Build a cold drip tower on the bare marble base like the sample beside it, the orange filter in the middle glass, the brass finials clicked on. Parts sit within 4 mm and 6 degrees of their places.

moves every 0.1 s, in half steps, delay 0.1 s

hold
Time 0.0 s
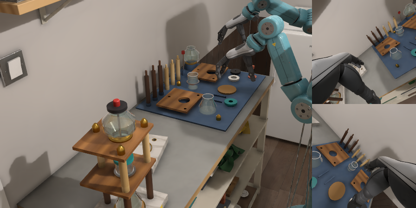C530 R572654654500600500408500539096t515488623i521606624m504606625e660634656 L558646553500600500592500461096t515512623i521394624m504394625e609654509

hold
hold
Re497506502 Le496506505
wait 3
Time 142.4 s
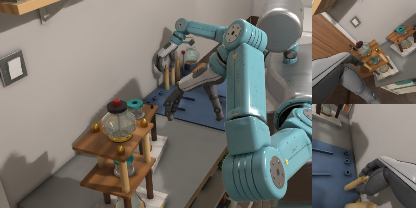C530 R495688665501600500406501466018t515530624i524564625m506561626e568638629 L512616443500600500599500484096t515512623i521394624m504394625e534611381

Rt500499500i500495500m500500499
Rt500505499i500499500m500497499
Rt501514496i499495498m499494497
R500498500t502519494i499494497m499492496
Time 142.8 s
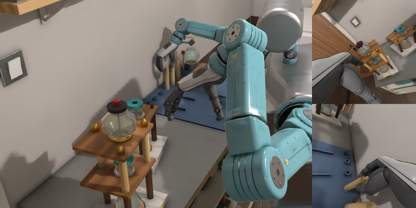C530 R495688665501600500406501466015t515530625i524561626m506559625e568638629 L512616443500600500599500484096t515512623i521394624m504394625e534611381

R500482500
R499464498t501516495i498492498m500492497
R498448492i498491497
R494442483
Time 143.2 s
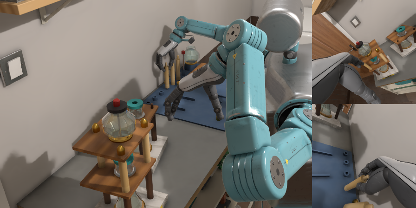C530 R495683665501600500406501466012t516533624i524562625m506558625e569636629 L512616443500600500599500484096t515512623i521394624m504394625e534611381

R482442455
R473448428
R467456410t501517494i498491497m500492496
R465464407t501519494i498490497m500491496
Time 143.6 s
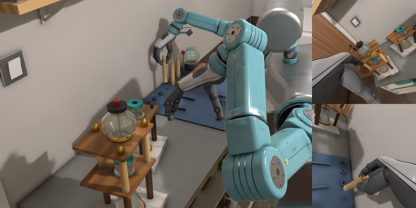C530 R491672654501600501406501466012t516533624i524561625m506558625e574634631 L512616443500600500599500484096t515512623i521394624m504394625e534611381

R462466406t501521492i498489496m499490495
R462466406t501522492i498488496m499489495e491488496
R464464405
R464464405
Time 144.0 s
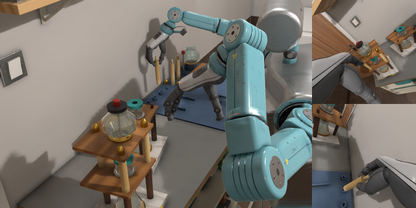C530 R483664633501600501406501466011t516533624i525561625m506557625e572632630 L512616443500600500599500484096t515512623i521394624m504394625e534611381

R464466405
R464466405498498501500
R464466405
R464464405
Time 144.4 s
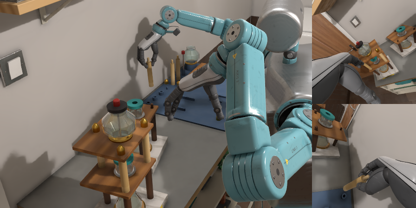C530 R475657613501600500406501466011t516533624i525561625m506557625e563630627 L512616443500600500599500484096t515512623i521394624m504394625e534611381

R462466406e451478473
R465466407e445476468
R465464407e448480464
R464466405e441478456
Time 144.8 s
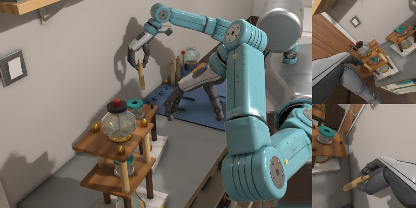C530 R468649593501600500406501465011t516533624i525561625m506557625e552626620 L512616443500600500599500484096t515512623i521394624m504394625e534611381

R462466406i497487496e446476453
R465466407
R465464407
R464466405
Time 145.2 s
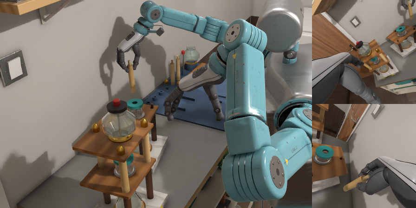C530 R461643575501600500406501465011t516533624i525561626m506557625e543622612 L512616443500600500599500484096t515512623i521394624m504394625e534611381

R464466405
R465466407
R465476411
R469488421
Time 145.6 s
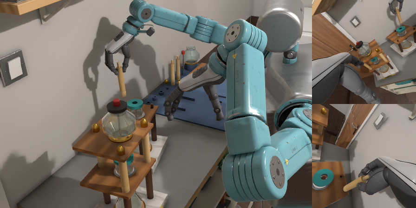C530 R453635555501600500406501465011t516533624i525561626m506557625e532616597 L512616443500600500599500484096t515512623i521394624m504394625e534611381

R481508449
R491522477
R497520495i497486495m500491496
hold
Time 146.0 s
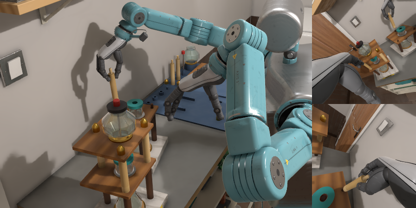C530 R448636543501600500406501465011t516533624i525561626m506557625e527615587 L512616443500600500599500484096t515512623i521394624m504394625e534611381

hold
hold
R501502502500500504500e503496510
R500506504500500507500
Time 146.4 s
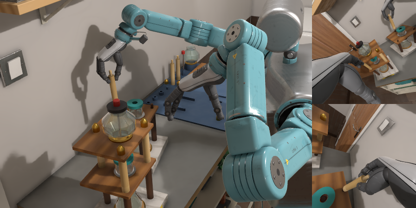C530 R448637543500600500406500465011t515533624i525561626m506557625e527616587 L512616443500600500599500484096t515512623i521394624m504394625e534611381

R500508504500500507500
R501512502
R500512500501500502500
R500514500
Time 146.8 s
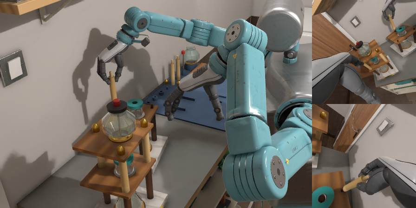C530 R448639543496600500406496465011t515533624i525561626m506557625e529617590 L512616443500600500599500484096t515512623i521394624m504394625e534611380

R500516500
R500516500
R500516500
R500516500
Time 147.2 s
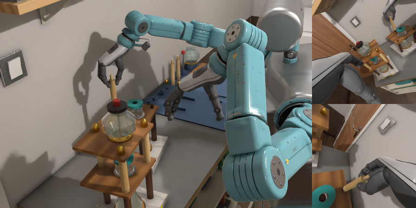C530 R448642543496600501406496465011t515533624i525561626m506557625e529619591 L512616443500600500599500484096t515512623i521394624m504394625e534611380

R500516500
R501516502i496486494
R501514502
R500512500
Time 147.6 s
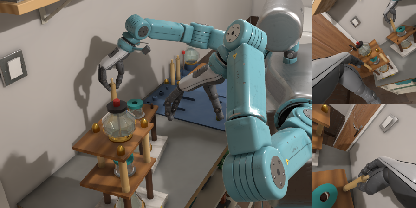C530 R448646544496600501406496465011t515533624i524561625m506557625e529621592 L512616443500600500599500484096t515512623i521394624m504394625e534611380

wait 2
R500500500
hold
Rt501516494i498489496m500494497
Rt500506498i499496499m500498499
Rt500499500i500501500m500501500
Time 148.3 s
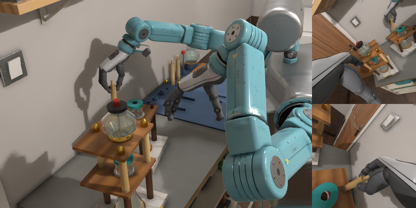C530 R448647544496600501406496465011t515533624i524562625m506557625e529622592 L512616443500600500599500484096t515512623i521394624m504394625e534611380

Rt500499500i500501500m500501500
Rt500498500i500502500m500502500
Rt500498500i500502500m500503500
Rt500495500i500505500m500508500
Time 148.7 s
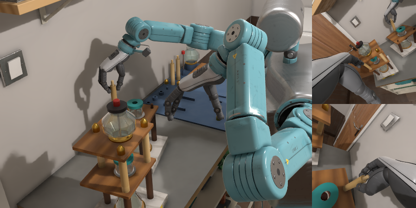C530 R448647543496600501406496465015t515531624i524564626m506558625e529622592 L512616443500600500599500484096t515512623i521394624m504394625e534611380

Rt500493500i500507500m500511500
Rt500495500i500505500
Ri500502500m501505500
R500498500
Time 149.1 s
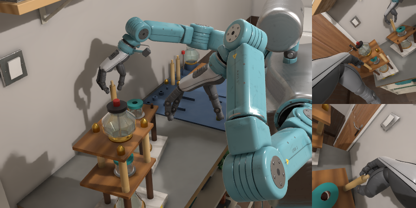C530 R448647543496600501406496465030t515524624i524570626m506569625e529622592 L512616443500600500599500484096t515512623i521394624m504394625e534611380

R500480500
R500458500t500497500i500502500m500502500
R500438500m500503500
R504434507t500497500i500502500
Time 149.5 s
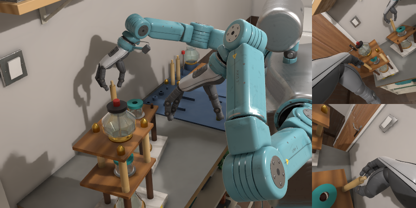C530 R448641544496600500406496465033t515523624i524571626m506571625e528618590 L512616443500600500599500484096t515512623i521394624m504394625e534611380

R522448533500502500500
R544472565500506500500e534490561
R556500585499508498500e551504584
R560518592499508498500
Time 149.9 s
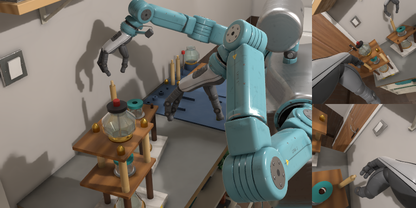C530 R453632550496600501406496467036t515521624i524572626m506573625e532615596 L512616443500600500599500484096t515512623i521394624m504394625e534611380

R562526591499508498500
R562528591501508497500
R558526593501508497500
R557526594499508498500
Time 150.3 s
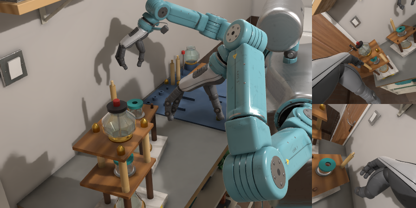C530 R468638573496600501404497474037t515521624i524572626m506573625e549621617 L512616443500600500599500484096t515512623i521394624m504394625e534611380

R555526595499506498500
R552526595501506497500
R549526597501508497500e575510539
R545526599499508498500e576508533
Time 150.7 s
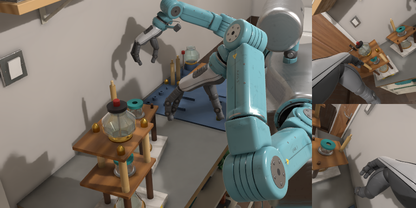C530 R478642591497600500402497478037t515521624i524572626m506573625e561625626 L513616443500600500599500484096t515512623i521394624m504394625e534611380

R543524602499508498500
R541524604501508497500
R537526604502508499500
R532526604500508500500
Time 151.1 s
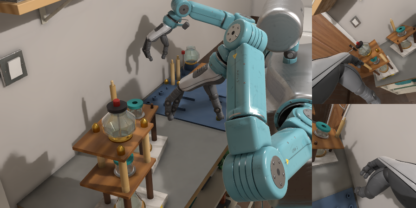C530 R489649615498600500401498485037t515521624i524572626m506573625e580628633 L513616443500600500599500484096t515512623i521394624m504394625e534611380

R529524606499508498500
R526524606501508497500
R525526607502508499500
R521526609500508500500
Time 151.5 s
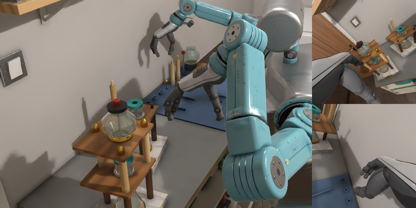C530 R494653635499600500401499490037t515521624i524572626m506573625e586629634 L513616443500600500599500484096t515512623i521394624m504394625e534611380

R521524609500508500500
R520524607502506499500
R520526607502506499500
R518532604501508497500e463496492
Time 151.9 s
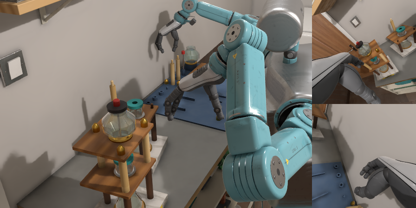C530 R499659658499600500400499495037t515521624i524572626m506573625e585630634 L513616443500600500599500484096t515512623i521394624m504394625e534611380

R516552584
R510568559502504499500
R506566534
R501546513
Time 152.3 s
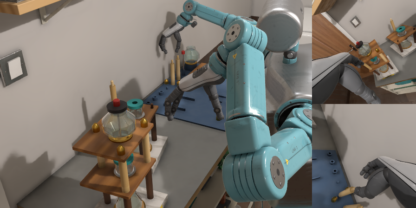C530 R503671677500600499400500499037t515521624i524572626m506573625e577632632 L512616443500600500599500484096t515512623i521394624m504394625e534611381

R499524503
hold
hold
hold
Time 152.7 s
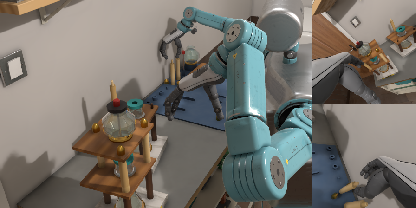C530 R503676678500600500400500499037t515521624i524572626m506573625e577633632 L512616443500600500599500484096t515512623i521394624m504394625e534611381

R500514500500502500500
R502532499t500503500i500497500m500497500
R502546499t500505500i500494500m500495500
R500548500m500495500
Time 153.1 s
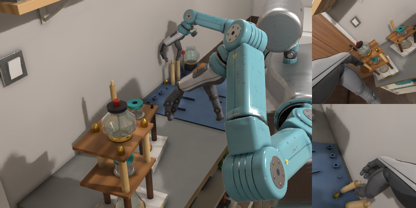C530 R503681678500600500400500500032t515523624i524570626m506571625e578635632 L513616443500600500599500484096t515512623i521394624m504394625e534611381

R500540500t500504500i500494500m500495500
R500530500t500503500i500494500m500495500
R500516500t500503500i500494500m500495500
Rt500504500i500494500m500495500
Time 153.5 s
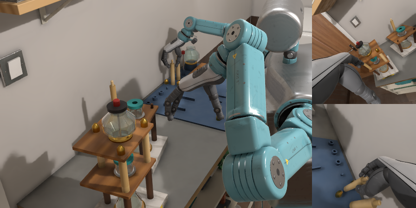C530 R503688678500600500400500500021t515527624i524562626m506564625e578637632 L512616443500600500599500484096t515512623i521394624m504394625e534611381

R500500500501500502500t500504500i500494500m500495500
Rt500504500i500494500m500495500
Rt500499500i499499499m500495500
Ri499500499m500494500
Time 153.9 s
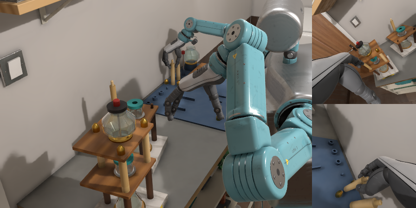C530 R503688678499600500400499500015t515529625i525559626m506560626e579637632 L513616443500600500599500484096t515512623i521394624m504394625e534611381

Rt501510498i499493498m500497498
Rt502520494i498489497m499495496
R500496500t502520494m499495496
R500482500i498489496m500494497
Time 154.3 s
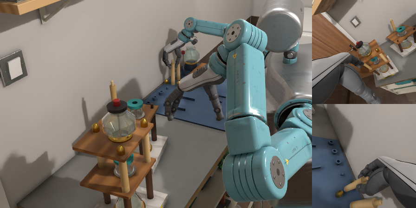C530 R503688678500600500400500500012t515530624i524558626m506558625e578637632 L512616443500600500599500484096t515512623i521394624m504394625e534611381

R499464498
R498446492t502517495
R495438477
R490440448
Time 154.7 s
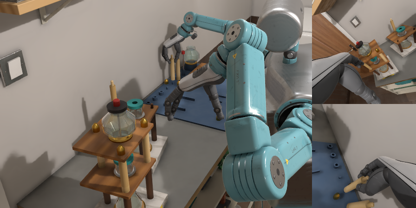C530 R502679677499600500400499500012t515530624i525558626m507558625e579635632 L512616443500600500599500484096t515512623i521394624m504394625e534611381

R484446419
R481454402t503519494i496488496m499493497
R480460397t503521493i496487495m499492497
R479462396t504523492i496486494m499491496
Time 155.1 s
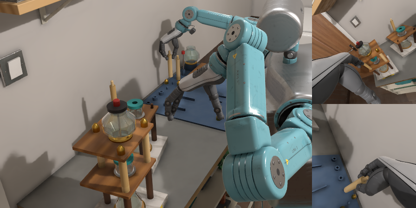C530 R499669659500600501400500500012t515530624i525558626m507558625e587632634 L513616443500600500599500484096t515512623i521394624m504394625e534611381

R480462397t504524492i496485494e501488502
R479462396e493488500
R479462396t504524491e483490499
R480462397
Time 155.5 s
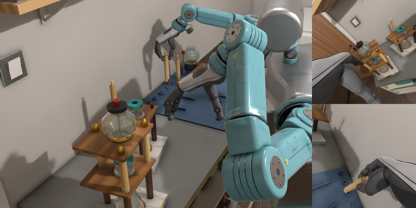C530 R494659634500600501400500500012t515531624i524558626m506557625e588629634 L513616443500600500599500484096t515512623i521394624m504394625e534611381

R479462399
R479462399
R480462397
R480462397
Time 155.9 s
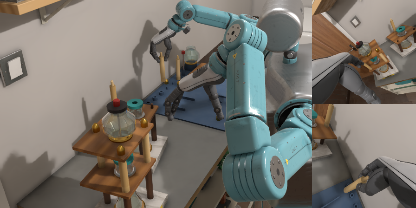C530 R490652615499600501400499500012t515531624i524558626m506557625e582629633 L512616443500600500599500484096t515512623i521394624m504394625e534611381

R479462399497498499500
R479462399e434480476
R480462397e430472470
R480462397t503521493m500493497
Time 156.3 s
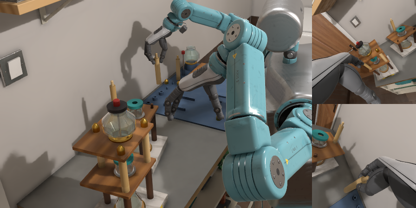C530 R486644593500600500400500500012t515531624i524558626m506557625e569626629 L512616443500600500599500484096t515512623i521394624m504394625e534611381

R480462397t503523491i497483493m500492496
R479462399
R479462399
R480462397t503520493i497485494m499493497
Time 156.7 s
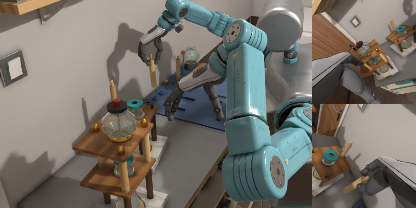C530 R481636571500600500400500500012t515531624i524558626m507558625e553620620 L512616443500600500599500484096t515512623i521394624m504394625e534611381

R480462397t503517495i497487495m499495498e439460434
R480462397e444454426
R480462397
R480462397
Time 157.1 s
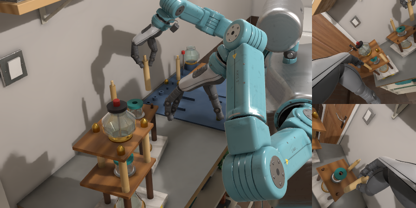C530 R476626546500600500400500500012t515530624i525558626m506558625e537610602 L512616443500600500599500484096t515512623i521394624m504394625e534611381

R479464399
R479480399
R482502404
R486540427t504519494i497486494m500494497
